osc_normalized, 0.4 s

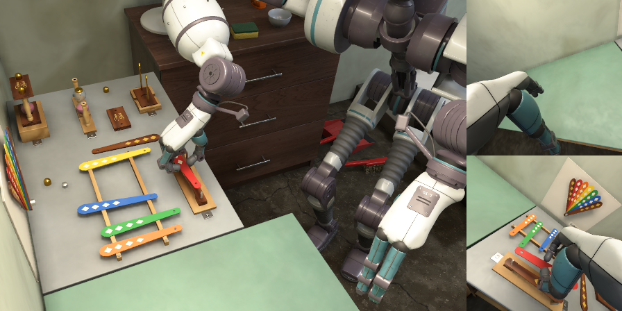R 694 -260 70, -2 -2 -100, 92 -39 -1, 7, tips 24 38 133, 26 76 135, 9 55 79. L 772 273 250, 0 0 -100, -100 0 0, 119, tips 22 14 152, 30 -130 154, 6 -130 154. Base. Camera 1324 327 920, -60 -41 -68, -60 80 5

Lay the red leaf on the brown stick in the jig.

[-0.025, 0.033, -0.096, -0.002, -0.007, -0.117, 1.00, 0.000, 0.000, 0.000, 0.000, 0.000, 0.000, 0.000, 0.000, 0.000, 0.000, 0.000, 0.000, 0.000, 0.000, 0.000, -1.00, 0.000, 0.000, 0.000, 0.000, 0.000, 0.000, 0.000, 0.000, 0.000, 0.000, 0.000, 0.000]
